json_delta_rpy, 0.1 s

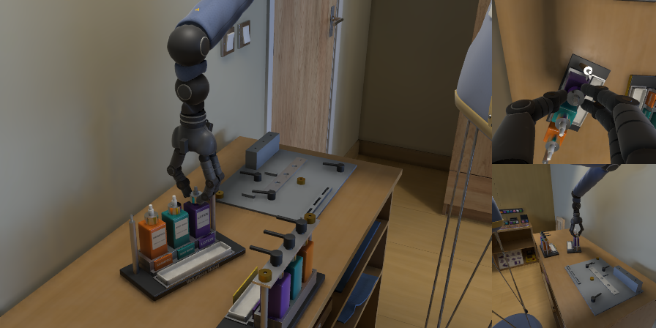R 762 -174 163, 0 0 -100, -87 50 0, 22, tips 0 -22 176, 15 21 178, -15 23 178. Base. Camera 705 1090 841, -5 -90 -43, -100 5 1

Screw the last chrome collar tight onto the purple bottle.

{"arm": {"position": {"x": -0.4, "y": -0.3, "z": 0.1}, "rotation": {"roll": 0.1, "pitch": 0.0, "yaw": -10.5}, "grip": 0.05, "index": {"index_x": 0.0, "index_y": -2.1, "index_z": -0.8}, "middle": {"middle_x": 0.0, "middle_y": -1.5, "middle_z": -0.2}}}
